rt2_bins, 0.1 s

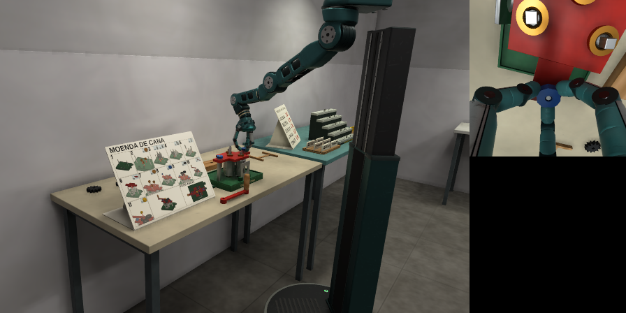R 364 -371 146, 1 -4 -100, 59 -81 4, 22, tips 0 -19 151, 18 10 151, -17 10 151. Base. Camera 508 1330 576, -5 -96 -27, -100 4 4

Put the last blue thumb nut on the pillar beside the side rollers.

0 129 128 128 131 130 84 242 128 128 128 128 128 128 128 128 128 128 128 128
